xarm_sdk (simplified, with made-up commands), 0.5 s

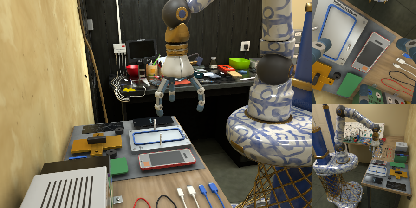R 426 -12 160, -1 0 -100, 24 97 0, 115, tips 0 -66 146, 57 33 147, -57 33 147. Base. Camera 748 570 418, -37 -86 -36, -91 41 -3
arm.set_servo_cartesian([425.7, -11.6, 159.8, -179.9, -0.7, 165.9])
arm.set_gripper_position(688)
arm.move_thumb(0.0, -65.5, 146.5)
arm.move_index(56.8, 32.7, 146.6)
arm.move_middle(-56.8, 32.7, 146.7)
base.move(0.0, 0.0, 0.0)

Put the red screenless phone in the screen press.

arm.set_servo_cartesian([468.6, 38.8, 103.5, -180.2, 0.0, 165.5])
arm.set_gripper_position(687)
arm.move_thumb(0.0, -65.8, 146.1)
arm.move_index(56.3, 32.4, 146.9)
arm.move_middle(-56.2, 32.4, 147.0)
base.move(0.1, 0.1, 0.0)
